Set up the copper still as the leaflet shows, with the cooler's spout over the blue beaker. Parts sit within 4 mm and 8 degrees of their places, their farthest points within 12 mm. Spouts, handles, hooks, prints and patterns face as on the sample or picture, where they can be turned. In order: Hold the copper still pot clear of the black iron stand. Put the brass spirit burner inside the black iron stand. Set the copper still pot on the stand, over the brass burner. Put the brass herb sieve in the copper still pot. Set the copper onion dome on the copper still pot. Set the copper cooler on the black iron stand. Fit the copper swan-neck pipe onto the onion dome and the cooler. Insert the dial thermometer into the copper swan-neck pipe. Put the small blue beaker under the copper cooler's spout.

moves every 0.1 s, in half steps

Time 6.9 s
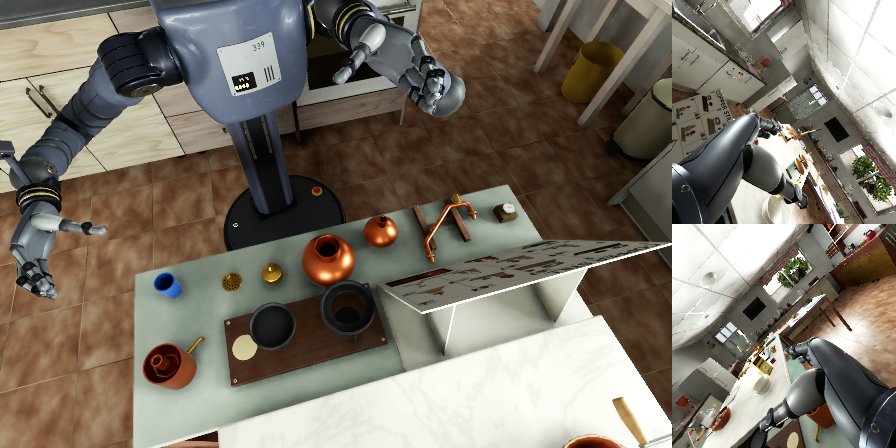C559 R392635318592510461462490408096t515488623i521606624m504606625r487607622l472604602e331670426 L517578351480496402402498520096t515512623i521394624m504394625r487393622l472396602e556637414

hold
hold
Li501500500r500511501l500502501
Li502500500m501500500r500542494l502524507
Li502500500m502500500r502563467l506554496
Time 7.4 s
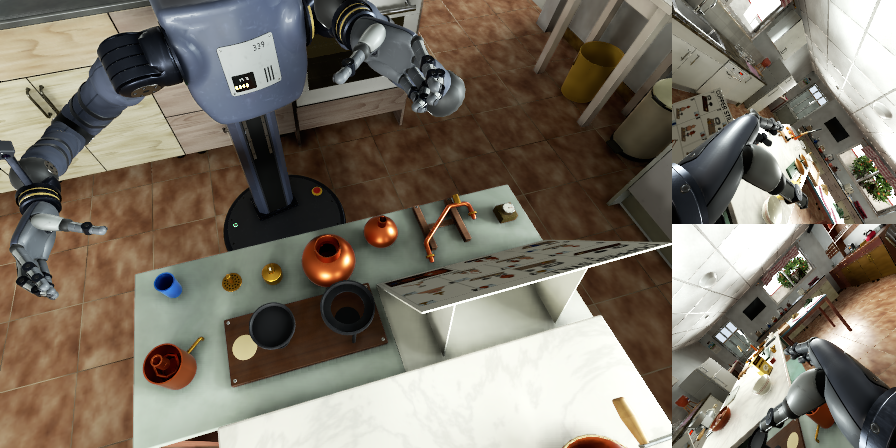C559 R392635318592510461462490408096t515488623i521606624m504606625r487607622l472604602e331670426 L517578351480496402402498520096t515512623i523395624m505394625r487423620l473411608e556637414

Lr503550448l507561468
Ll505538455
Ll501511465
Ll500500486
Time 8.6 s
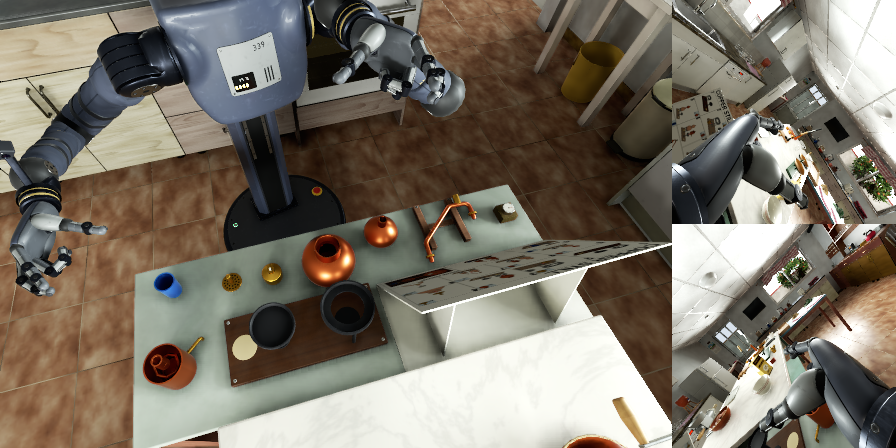C559 R392635318592510461462490408096t515488623i523606624m506606625r490540572l479537570e331670426 L517578351480496402402498520096t515512623i523394624m506394625r490460566l479461560e556637414

Rl500500486
Rt500501500i500498501m500499500r500501495l500501494
R505502501498498501500t500509501i500492501m500491500
R512504505494496506500t500511501m500488500
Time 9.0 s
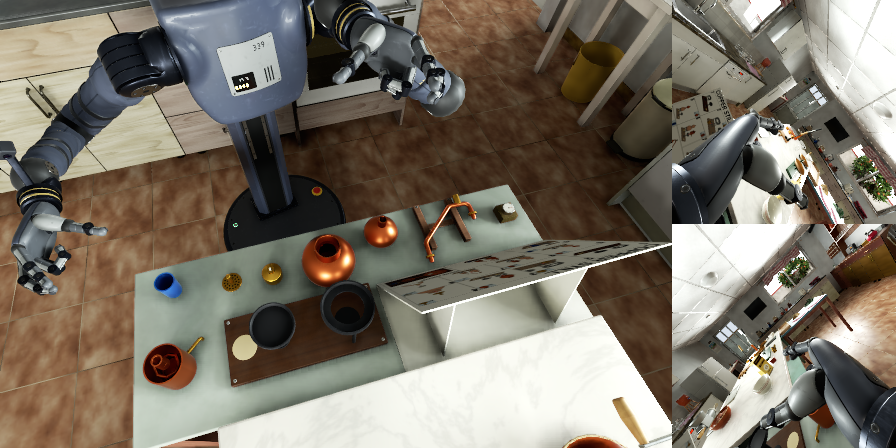C559 R393636319592510462463489408092t515493624i523600626m506601625r490540567l478539560e331670426 L517578351480496402402498520096t515512623i523394624m506394625r490460566l479461560e556637414

R527506507488490512500t500507501m500490500r500500499
R543510510482482517500t500505500i501496500
R557516513475474524500t500505500i500497500
R568520518471470529500t500515501i500493501m500494500r500500498l501501498
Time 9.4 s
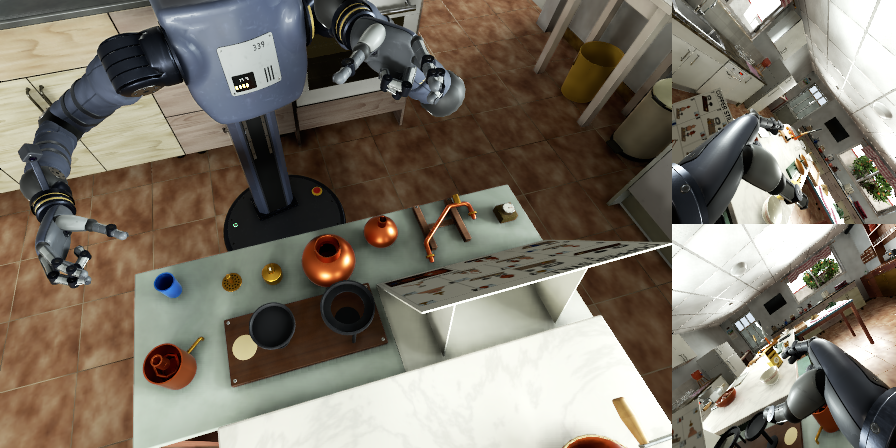C559 R403639321595520474480470407078t515502624i524595625m506594625r490540566l479539560e327665424 L517578351480496402402498520096t515512623i523394624m506394625r490460566l479461560e556637414

R577520520467468531500t500505500i500498500m500497500r500500499l500500499
R579518520465468532500t500496500m500501500r500500501
R579520520465468532500r500500501l500500501
R579520520465468532500
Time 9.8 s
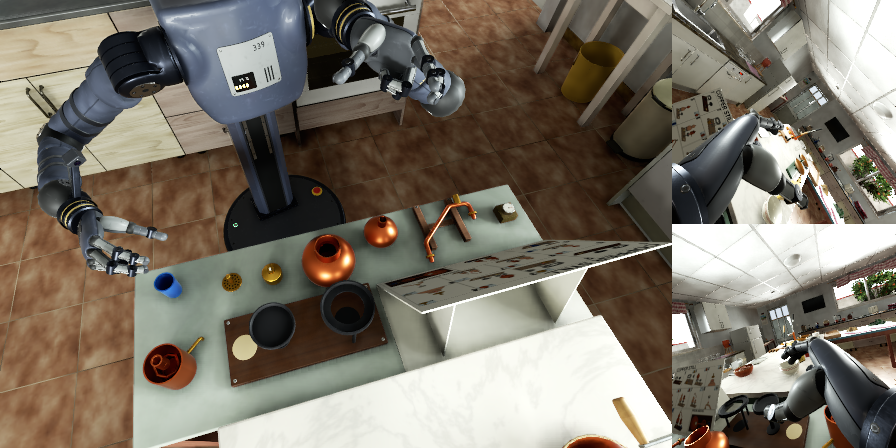C559 R421644326592537490512447416077t515501625i524593626m506593625r490540566l479539559e329668413 L517578351480496402402498520096t515512623i523394624m506394625r490460566l479461560e556637414

R578520521466468534500
R578520521466468534500
R580520522465468532500
R582520521465468532500
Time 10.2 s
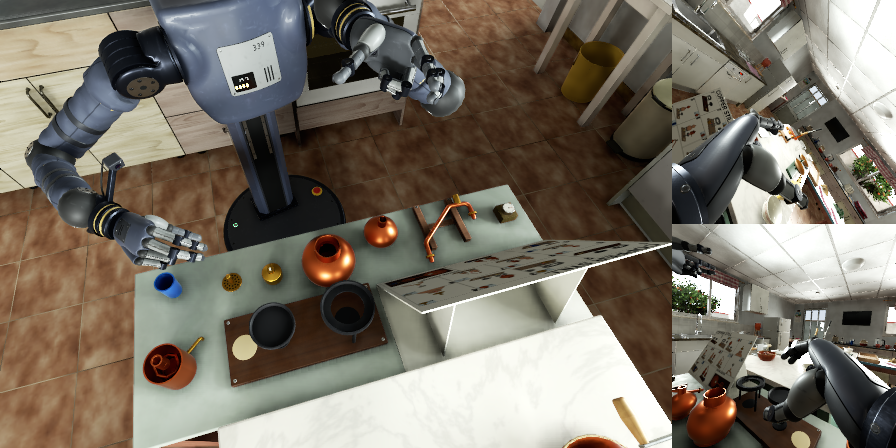C559 R436649331583555498541436436078t515500625i524593626m506593625r490540566l479539560e331665398 L517578351480496402402498520096t515512623i523394624m506394625r490460566l479461560e556637414

R580520522465468532500
R580520522465468532500
R580520522466468534500e546484408
R581520524468468533500e569512413
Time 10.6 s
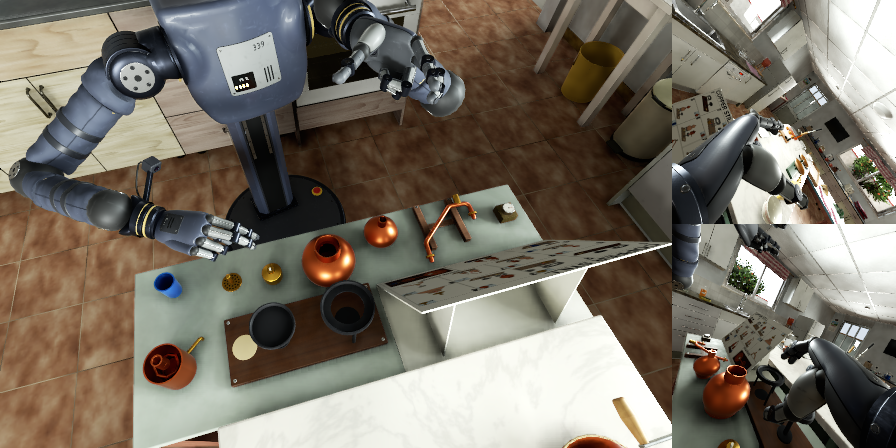C559 R455655336565576500573438470078t515500625i524593626m506593625r490540566l479539560e336658377 L517578351480496402402498520096t515512623i523394624m506394625r490460566l479461560e556637414

R582518526467468531500e586522417
R582520526465468532500e596522422
R584520525465468532500
R585520526467468531500
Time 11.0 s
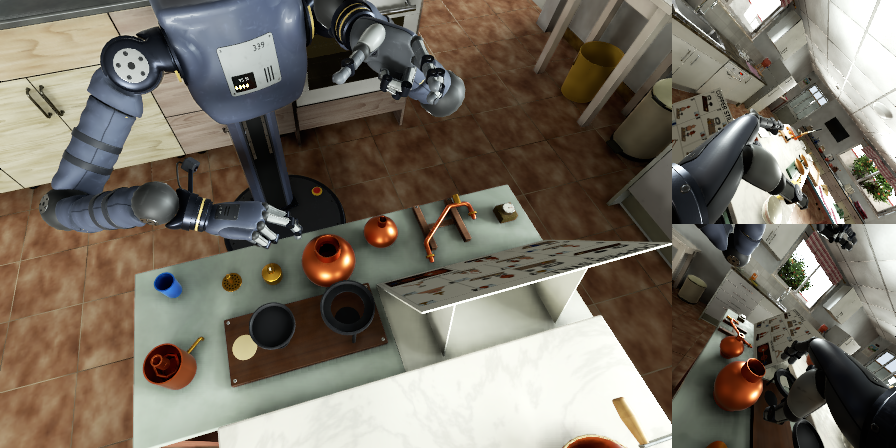C559 R472660341545589493589455504078t515500625i524593626m506593625r490540566l479539560e357663360 L517578351480496402402498520096t515512623i523394624m506394625r490460566l479461560e556637414

R583520527467468531500
R582520528467468531500
R573524525470472527500
R560530518475478521500
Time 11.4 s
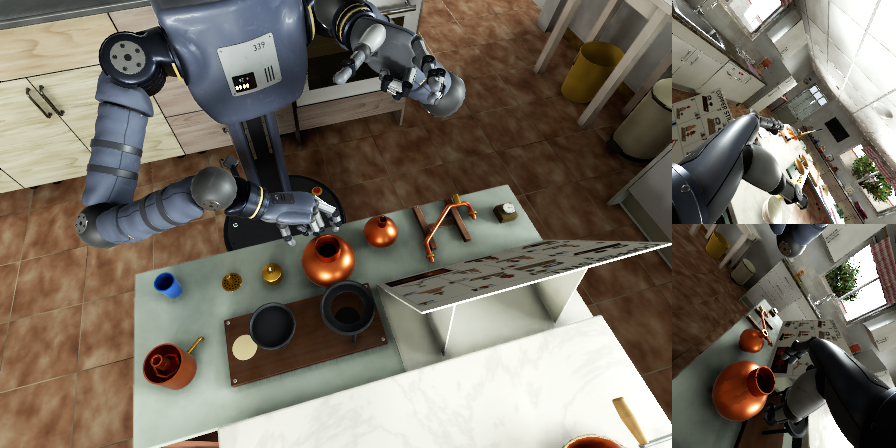C559 R488666346528594479592480533078t515500625i524593626m506593625r490540566l479539560e381661348 L517578351480496402402498520096t515512623i523394624m506394625r490460566l479461560e556637414

R538530510485486514500
R515526503494494506500
R502518499
hold
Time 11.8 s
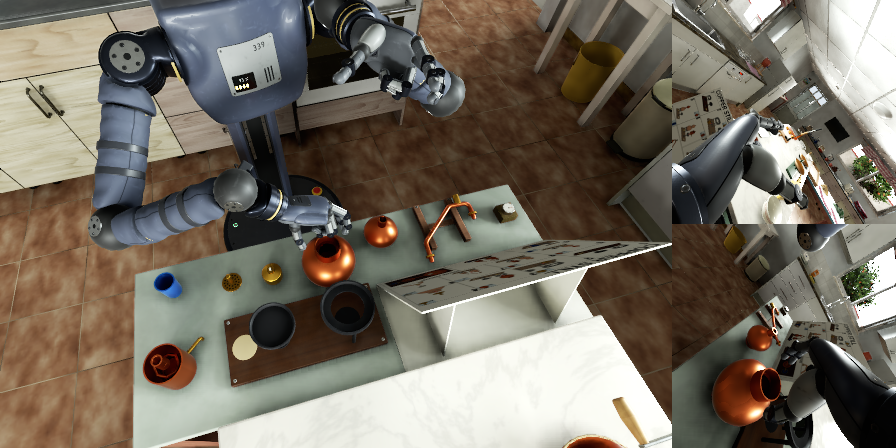C559 R492671347524594476592486538078t515500625i524593626m506593625r490540566l479539560e387661347 L517578351480496402402498520096t515512623i523394624m506394625r490460566l479461560e556637414

hold
hold
hold
R500502500
R505510497
